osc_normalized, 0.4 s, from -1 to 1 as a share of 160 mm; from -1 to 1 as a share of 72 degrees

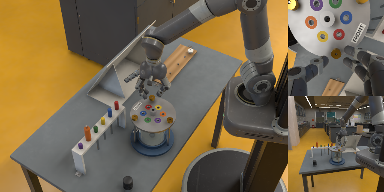R 480 36 218, 0 0 -100, 100 -3 0, 33, tips 0 -30 176, 30 27 178, 0 27 178, -30 125 157. Base. Camera 291 1197 1431, 13 -67 -73, -98 -19 0

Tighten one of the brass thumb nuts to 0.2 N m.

[-0.002, 0.002, -0.080, 0.000, 0.000, 0.000, 0.56, 0.000, 0.000, 0.000, 0.000, 0.000, 0.000, 0.000, 0.000, 0.000, 0.000, 0.000, 0.000, 0.000, 0.000, 0.000]
